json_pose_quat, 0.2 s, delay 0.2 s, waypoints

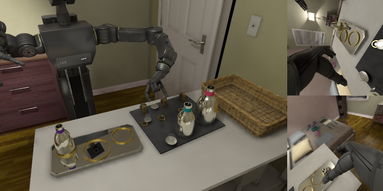R 443 -267 376, 55 57 -61, 44 -82 -37, 81, tips 13 -10 103, 18 89 104, 3 90 105, -11 90 102, -24 88 86. L 621 249 206, 60 -5 -80, 7 100 -1, 79, tips 13 7 104, 20 -85 105, 6 -84 106, -9 -34 55, -18 -33 50. Base. Camera 1203 -150 673, -73 41 -55, 49 87 0
{"right": {"position": [0.443, -0.267, 0.376], "rotation": [0.265, -0.884, -0.145, -0.356], "gripper": 0.081, "thumb": [0.013, -0.010, 0.103], "index": [0.018, 0.089, 0.104], "middle": [0.003, 0.090, 0.105], "ring": [-0.011, 0.090, 0.102], "little": [-0.024, 0.088, 0.086]}, "left": {"position": [0.621, 0.249, 0.206], "rotation": [0.316, 0.030, 0.948, -0.014], "gripper": 0.079, "thumb": [0.013, 0.007, 0.104], "index": [0.020, -0.085, 0.105], "middle": [0.006, -0.084, 0.106], "ring": [-0.009, -0.034, 0.055], "little": [-0.018, -0.033, 0.050]}, "base": [0.000, 0.000, 0.000]}

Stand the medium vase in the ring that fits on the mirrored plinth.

{"left": {"position": [0.657, 0.342, 0.204], "rotation": [0.318, -0.031, 0.947, 0.011], "thumb": [0.013, 0.006, 0.104], "middle": [0.005, -0.084, 0.105]}, "base": [-0.001, 0.000, 0.000]}
